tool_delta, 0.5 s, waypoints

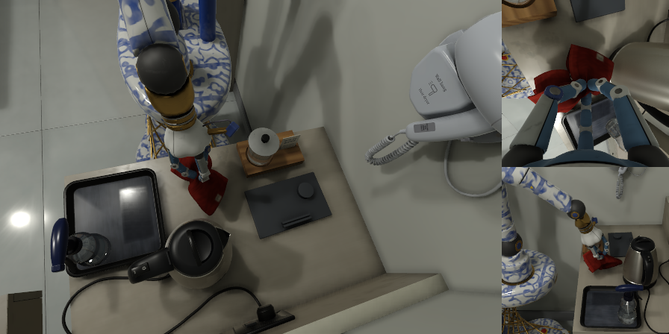R -34 566 211, 22 92 -32, -46 -19 -87, 5, tips 0 -6 147, 8 7 147, -12 9 146. Base. Camera 673, 13 92 37, 99 -14 0

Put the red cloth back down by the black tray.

R408624470466497561532t500531478i465477467m533479471 B500500500
